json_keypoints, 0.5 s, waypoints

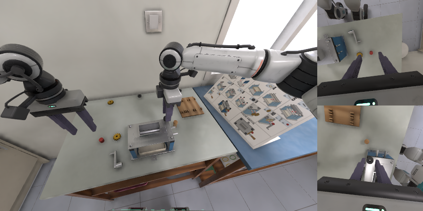R 455 -37 156, 0 0 -100, -98 -20 0, 36. L 368 288 176, 0 0 -100, -20 98 0, 60. Base. Head 0 46. Camera 150 0 531, 70 0 -72, 0 -100 0
{"right": {"points": [454.3, -37.4, 276.3, 482.2, -31.6, 156.4, 427.4, -43.0, 156.2]}, "left": {"points": [368.5, 287.9, 295.8, 360.2, 326.7, 175.8, 376.3, 248.8, 175.9]}, "base": [0.0, 0.0, 0.000], "head": [-0.001, 0.800]}

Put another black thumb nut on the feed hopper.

{"right": {"points": [404.2, -184.4, 294.2, 425.9, -165.8, 174.3, 383.8, -202.8, 174.1]}, "left": {"points": [493.4, 212.3, 246.2, 518.6, 249.9, 130.8, 531.4, 188.6, 130.6]}, "head": [-0.003, 0.800]}
